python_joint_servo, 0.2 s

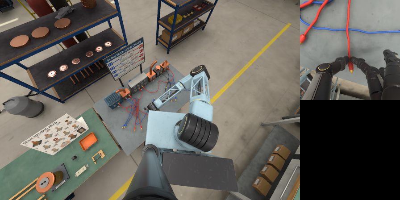R joints 20 105 41 133 -137 69 154, 267 205 60, -1 -1 -100, 91 -42 0, 0, tips 0 -13 176, 30 104 172, 0 10 179, -30 106 172. Torso joints 904. Base. Head 5 68. Camera -3 209 1180, 38 4 -92, 10 -100 0
arm.servo_j([0.349, 1.840, 0.708, 2.324, -2.398, 1.211, 2.689])
arm.gripper.move(0.000)
arm.move_thumb(0.000, -0.013, 0.176)
arm.move_index(0.030, 0.104, 0.172)
arm.move_middle(0.000, 0.010, 0.179)
arm.move_ring(-0.030, 0.106, 0.172)
torso.move(0.904)
base.move(0.000, 0.000, 0.000)
head.move(0.095, 1.179)

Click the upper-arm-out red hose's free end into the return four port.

arm.servo_j([0.348, 1.832, 0.719, 2.333, -2.386, 1.217, 2.690])
arm.move_thumb(0.000, 0.006, 0.168)
arm.move_index(0.030, 0.098, 0.175)
arm.move_middle(0.000, -0.018, 0.164)
arm.move_ring(-0.030, 0.107, 0.171)
head.move(0.093, 1.178)
